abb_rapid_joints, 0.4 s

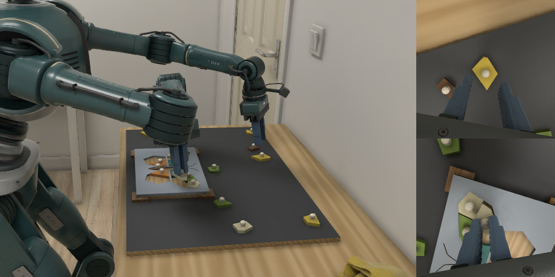R joints 78 24 -94 113 -110 95 148, 381 -73 69, 11 -17 -98, -86 -52 -1, 11. L joints 78 15 -83 55 -104 76 10, 630 99 76, 18 -9 -98, -48 -88 0, 36. Torso joints 384. Base. Camera 281 -1110 571, 15 92 -37, 99 -14 4
T_ROB_R: MoveAbsJ [78.3,24.0,-94.2,112.6,-110.0,95.4,148.3], vmax, fine, tool0;
T_ROB_R: g_MoveTo 10.9;
T_ROB_L: MoveAbsJ [78.3,15.3,-82.5,54.7,-104.0,75.8,10.4], vmax, fine, tool0;
T_ROB_L: g_MoveTo 35.6;
Set_torso [384.4];
Set_base [0.0,0.0,0.0];

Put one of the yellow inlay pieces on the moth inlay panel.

T_ROB_R: MoveAbsJ [78.0,21.1,-95.2,107.4,-107.0,97.7,145.5], vmax, fine, tool0;
T_ROB_R: g_MoveTo 0.0;
T_ROB_L: MoveAbsJ [77.8,14.5,-82.7,53.3,-104.2,75.1,9.8], vmax, fine, tool0;
T_ROB_L: g_MoveTo 23.6;
Set_base [0.2,-0.1,0.0];
